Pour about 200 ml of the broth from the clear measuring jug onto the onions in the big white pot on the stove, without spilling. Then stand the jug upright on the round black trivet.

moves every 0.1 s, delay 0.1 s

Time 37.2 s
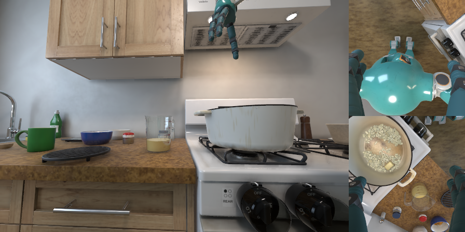C495 R544436338500600500426500432126t500425646i512574647m488574647e590414292 L477424272500600500574500568126t500575645i512426647m488426647e438403220

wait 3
R498500500
R496501501501500501500e501502504
R493502502502501502500e502504506
R490502503502501503500e502505507
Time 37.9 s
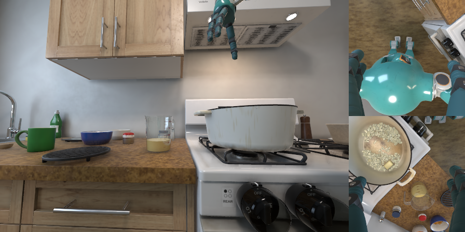C495 R542436338499600501426500432126t500425646i512574647m488574647e590414293 L477424272500600500574500568126t500575645i512426647m488426647e438403220

R485503504503499505500e502505507
R480505505504498508500
R475507506503497513500
R471508507503495519500
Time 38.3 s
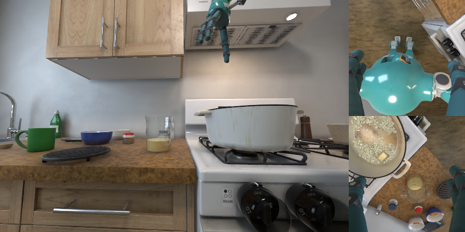C495 R535438340490599505427496431126t500425646i512574647m488574647e591416296 L477424272500600500574500568126t500575645i512426647m488426647e438403220

R468509508502493524500
R465510509500493529500
R465510508498495532500e523539522
R468510507496497531500e521527506
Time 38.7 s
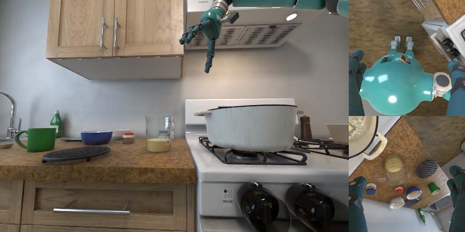C495 R520442344453588504440472425126t500425646i512574647m488574647e598427304 L477424272500600500574500568126t500575645i512426647m488426647e438403220

R470509505495498529500e519513492
R470510507495502530500e518509486
R470511509495507532500
R471513511495512531500
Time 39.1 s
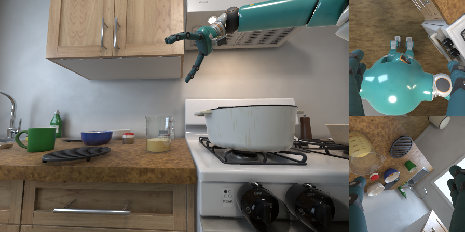C495 R505446346420560499459444428126t500425646i512574647m488574647e606435303 L477424272500600500574499568126t500575645i512426647m488426647e438403220

R473513511496516528500
R476515510498520523500
R478516510500523519500
R482515510502524514500
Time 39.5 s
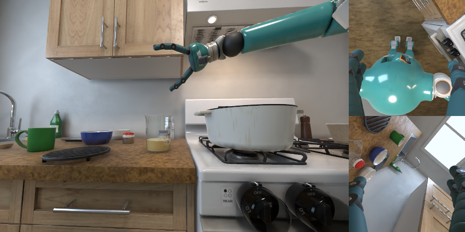C495 R493451351405526519468427440126t500425646i512574647m488574647e612439299 L477424272500600500574500568126t500575645i512426647m488426647e438403220

R484514509504524509500
R486513507506524505500e474468502
R487514506507524502500e471477513
R491515507507523499500e472492525
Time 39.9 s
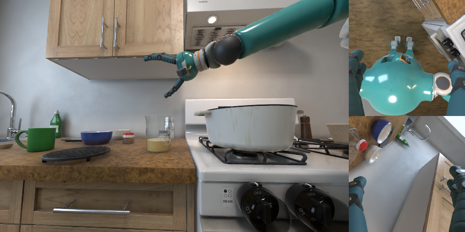C495 R487456355416512552457426448126t500425646i512574647m488574647e605430299 L477424272500600500574500568126t500575645i512426647m488426647e438403220

R494514506506520496500e476502528
R497510505506517494500e477504525
R498508504506515494500e475500521
R497508503506515493500e463482509
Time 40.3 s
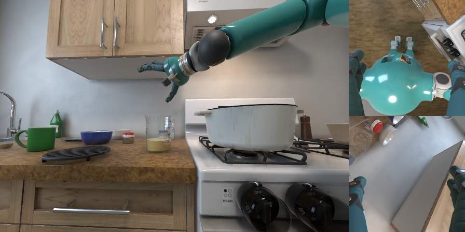C496 R485462357434511575439434456126t500425646i512574647m488574647e594428309 L477424272500600500574500568126t500575645i512426647m488426647e438403220

R496512503507518489500e443466497
R494515502508521484500e430466495
R495517501507521480500e435483502
R498517501505520478500e449506517
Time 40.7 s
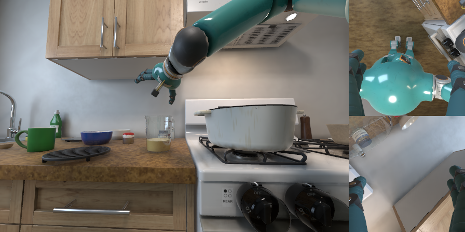C495 R484467359460512591418452470126t500425646i512574647m488574647e572418310 L477424272500600500574500568126t500575645i512426647m488426647e438403220

R501518502503517477500e464521526
R503519502500514476500e474527527
R503520500496508477500e484522519
R504519499493503479500e494512510
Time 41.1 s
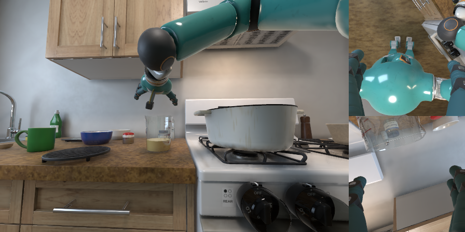C495 R485474360485518597403481489126t500425646i512574647m488574647e555424319 L477424272500600500574500568126t500575645i512426647m488426647e438403220

R505519498490497483500e508511508
R506520498488493488500e522514511
R508520499487489493500
R508519499487487497500
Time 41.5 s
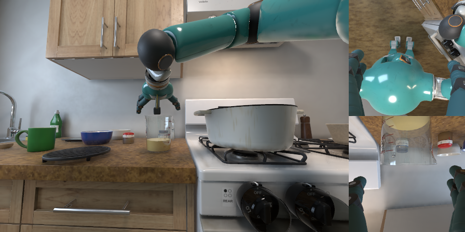C495 R488484359489536592401506486126t500425646i512574647m488574647e557430324 L477424272500600500574500568126t500575645i512426647m488426647e438403220

R509518498488487499500
R509516498490488500500
R509514499493490501500
R508512499495492501500
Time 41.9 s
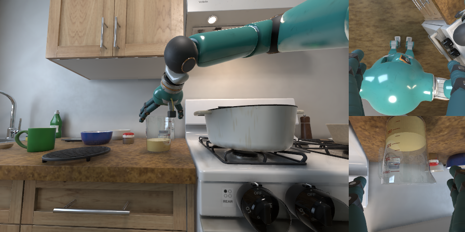C495 R491492358473551582406503467126t500425646i512574647m488574647e574436325 L477424272500600500574500568126t500575645i512426647m488426647e438403220

R507510498496493501500
R505507498498495501500
R504505499499497500500
R503504500499498500500
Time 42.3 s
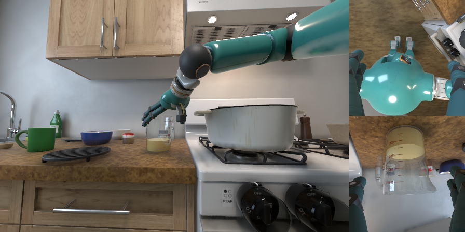C495 R494496357465554577409500459126t500425646i512574647m488574647e584442325 L477424272500600500574500568126t500575645i512426647m488426647e438403220

hold
R501501500
hold
hold
R497504508502500501500
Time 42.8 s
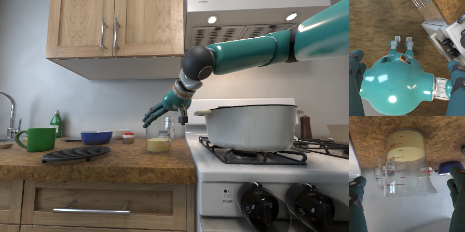C495 R494497357464554576410500457126t500425646i512574647m488574647e586443325 L477424272500600500574500568126t500575645i512426647m488426647e438403220

R493508516504500502500
R491513520506501503500
R491516521507501503500
R491516520507500503500
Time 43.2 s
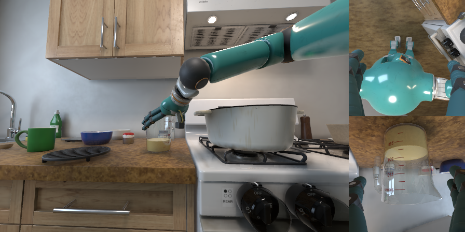C495 R492499362464551578409500458126t500425646i512574647m488574647e582443326 L477424272500600500574500568126t500575645i512426647m488426647e438403220

R492513519506500503500
R493508517504500502500
R493503514t500503500i500497500m500497500
R495500510t500505502i500496501m500496501
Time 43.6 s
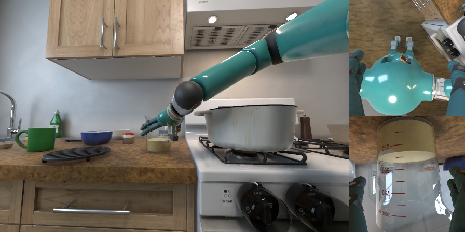C495 R489505371462541583409500458126t500425646i512574647m488574647e575443329 L477424272500600500574500568126t500575645i512426647m488426647e438403220

R497500507t500502500i500498500m500498500
R499500504t500505502i500497502m500496502
Rt500510503i500492503m500491503
Rt500512504i500491503m500489504
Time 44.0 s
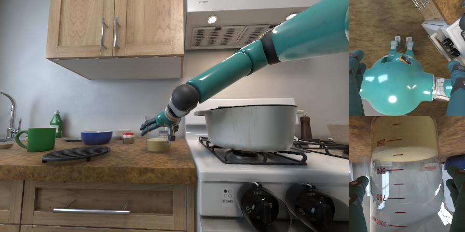C495 R487505374462541583409500458125t500429647i512570647m488572647e573443329 L477424272500600500574500568126t500575645i512426647m488426647e438403220

Rt500517504i500486503m500485504
Rt500527503i500480503m500477504
Rt500528502i500482502m500476504
Rt500529501i500481502m500477503
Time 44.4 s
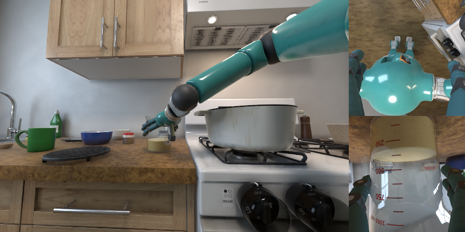C495 R487505374462541583409500458109t500437649i512562650m488566649e573443329 L477424272500600500574500568126t500575645i512426647m488426647e438403220

Ri500481502
Rt500529501m500480503
Rm500481503
hold
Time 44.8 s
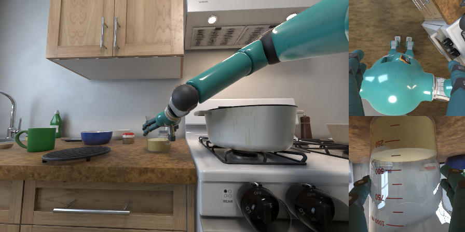C495 R487505374462541583409501458107t500437649i512561650m488563649e573443329 L477424272500600500574500568126t500575645i512426647m488426647e438403220

R500498501
R500494501
R500488500
R499479500
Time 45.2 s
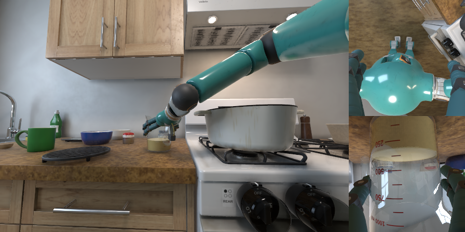C495 R487504375462541583409500458107t500437648i512561650m488563648e573442329 L477424272500600500574500568126t500575645i512426647m488426647e438403220

R499472499
R500468499e514500496
R501466499501499500500
R504466502502499499500
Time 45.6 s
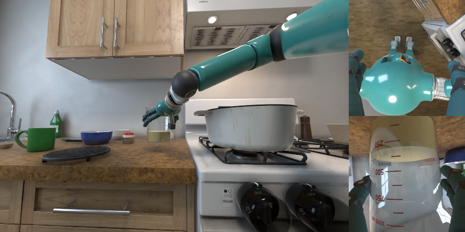C495 R487494374462541583409500458107t500437648i512561650m488563648e578441327 L477424272500600500574500568126t500575645i512426647m488426647e438403220

R506466503504499498500
R512467504505499496500
R518467506507498495500
R525466508509498494500
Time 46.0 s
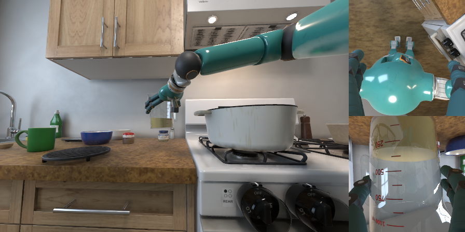C495 R490480376462539584410505457107t500437648i512561650m488563648e585442325 L477424272500600500574500568126t500575645i512426647m488426647e438403220

R531467509510498493500
R536468508511498492500
R539470508511498492500
R541474507511498492500
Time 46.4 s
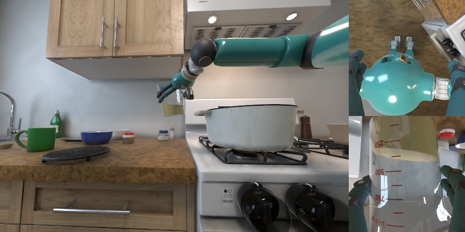C496 R503466379463531587413520455107t500438648i512561650m488563648e599452322 L477424272500600500574500568126t500575645i512426647m488426647e438403220

R543479505511498492500e531537485
R545486504511498492500
R547493503512498492500
R549498501512498493500
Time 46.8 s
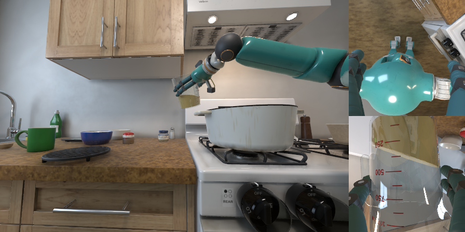C496 R521458382463522590418537457107t500438648i512561650m488563648e612468315 L477424272500600500574500568126t500575645i512426647m488426647e438403220

R551500499512498493500
R553501498511498492500
R554501497511498492500
R555501496511498493500e522525448
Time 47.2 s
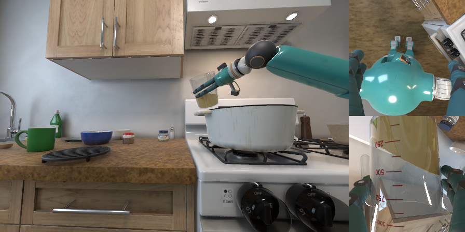C496 R543457382461512592424552461107t500438649i512561650m488563648e624488300 L477424272500600500574500568126t500575645i512426647m488426647e438403220

R557502495512498493500
R555501494511499494500
R549501493510499494500
R539500494508499495500
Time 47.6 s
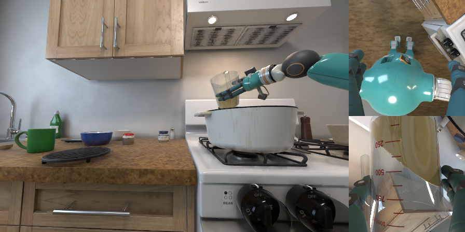C495 R567459380460501592431565468107t500438649i512561650m488563648e632496277 L477425272500600500574500568126t500575645i512426647m488426647e438403220

R530500495506499497500i500480502
R519499497504499498500
R510499498503500499500
R504499499
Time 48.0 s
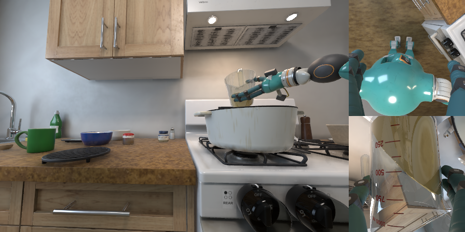C495 R580460378458496591435571473107t500438649i512561650m488563648e636490263 L477425272500600500574500568126t500575645i512426647m488426647e438403220

hold
hold
hold
hold
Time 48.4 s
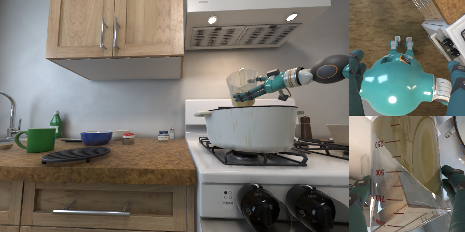C496 R582459377458495591435572474107t500438649i512561649m488563648e636490262 L477425272500600500574500568126t500575645i512426647m488426647e438403220

hold
R499499500
hold
R499499499
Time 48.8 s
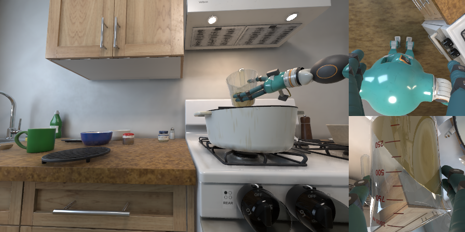C496 R582460377458495591435572474107t500438649i512561649m488563648e636490262 L477425272500600500574500568126t500575645i512426647m488426647e438403220

hold
hold
hold
hold
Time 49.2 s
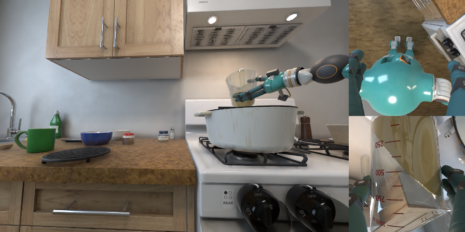C495 R581460377458495591435572474107t500438649i512561649m488563648e636490262 L477425272500600500574500568126t500575645i512426647m488426647e438403220

hold
hold
hold
hold
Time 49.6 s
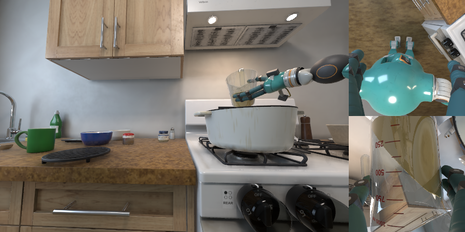C495 R581460377458495591435572474107t500438649i512561649m488563648e636490262 L477425272500600500574500568126t500575645i512426647m488426647e438403220

hold
hold
hold
hold
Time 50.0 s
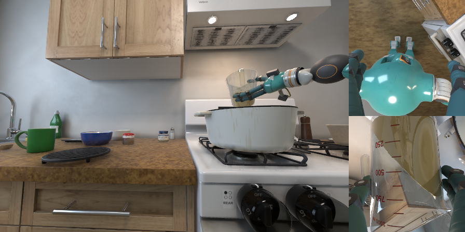C495 R581460377458495591435572474107t500438649i512561649m488563648e636490262 L477425272500600500574500568126t500575645i512426647m488426647e438403220

hold
hold
hold
hold
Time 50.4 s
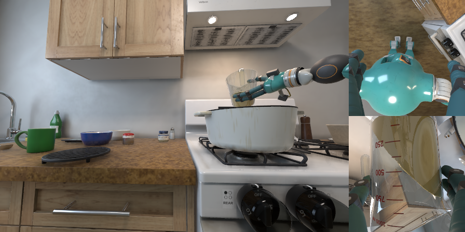C495 R581460377458495591435572474107t500438649i512561649m488563648e636490262 L477425272500600500574500568126t500575645i512426647m488426647e438403220

hold
hold
hold
hold
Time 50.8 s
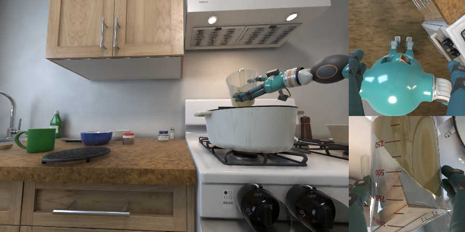C495 R581460377458495591435572474107t500438649i512561649m488563648e636490262 L477425272500600500574500568126t500575645i512426647m488426647e438403220

hold
hold
hold
hold
